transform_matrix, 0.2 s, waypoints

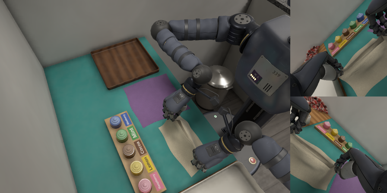R 461 -81 85, 1 0 -100, 100 5 1, 0, tips 16 40 122, 22 54 125, 4 56 124, -13 50 121, -27 52 109. L 474 113 85, 0 0 -100, -98 20 0, 0, tips 16 -39 125, 23 -52 126, 4 -52 126, -12 -47 122, -28 -49 109. Base. Camera 768 231 837, -27 -50 -82, -88 47 0
right matrix: -0.053 0.999 0.009 0.461 0.999 0.053 -0.002 -0.081 -0.003 0.009 -1.000 0.085; gripper: 0.000; thumb: 0.016 0.040 0.122; index: 0.022 0.054 0.125; middle: 0.004 0.056 0.124; ring: -0.013 0.050 0.121; little: -0.027 0.052 0.109
left matrix: -0.204 -0.979 0.002 0.474 -0.979 0.204 0.003 0.113 -0.003 -0.001 -1.000 0.085; gripper: 0.000; thumb: 0.016 -0.039 0.125; index: 0.023 -0.052 0.126; middle: 0.004 -0.052 0.126; ring: -0.012 -0.047 0.122; little: -0.028 -0.049 0.109
base: 0.000 0.000 0.000

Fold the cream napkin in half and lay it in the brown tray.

right matrix: -0.049 0.999 0.008 0.460 0.999 0.049 -0.003 -0.082 -0.003 0.008 -1.000 0.128; thumb: 0.016 0.049 0.119; index: 0.021 0.046 0.123; middle: 0.005 0.055 0.124; ring: -0.013 0.051 0.121
left matrix: -0.196 -0.981 0.009 0.475 -0.981 0.196 -0.001 0.113 0.000 -0.009 -1.000 0.128; thumb: 0.017 -0.056 0.119; index: 0.020 -0.040 0.121; middle: 0.005 -0.047 0.123
